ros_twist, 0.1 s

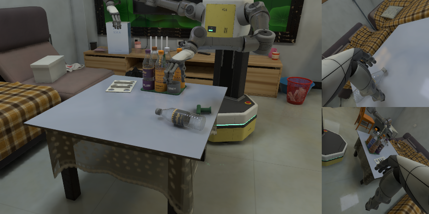R 434 -688 807, -2 0 -100, 39 92 -1, 99, tips 9 -7 133, 25 109 135, 6 109 135, -12 109 131. L 822 185 658, 15 -1 -99, -99 8 -15, 92, tips 10 2 134, 25 -107 135, 7 -105 135, -11 -105 131. Base. Camera 1716 892 1022, -68 -61 -40, -66 75 0

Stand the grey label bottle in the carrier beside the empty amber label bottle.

right_twist: {linear: {x: 0.000, y: 0.000, z: 0.000}, angular: {x: 0.00, y: 0.00, z: 0.00}}
right_gripper: {position: 0.100}
right_thumb: {thumb_x: 0.000, thumb_y: 0.000, thumb_z: 0.000}
right_index: {index_x: 0.000, index_y: 0.000, index_z: 0.000}
right_middle: {middle_x: 0.000, middle_y: 0.000, middle_z: 0.000}
right_ring: {ring_x: 0.000, ring_y: 0.000, ring_z: 0.000}
left_twist: {linear: {x: 0.131, y: 0.181, z: -0.084}, angular: {x: 0.01, y: -0.13, z: 0.39}}
left_gripper: {position: 0.091}
left_thumb: {thumb_x: 0.000, thumb_y: 0.000, thumb_z: 0.000}
left_index: {index_x: 0.000, index_y: 0.011, index_z: 0.000}
left_middle: {middle_x: 0.000, middle_y: 0.000, middle_z: 0.000}
left_ring: {ring_x: 0.000, ring_y: 0.000, ring_z: 0.000}
cmd_vel: {linear: {x: 0.000, y: 0.000}, angular: {z: 0.00}}
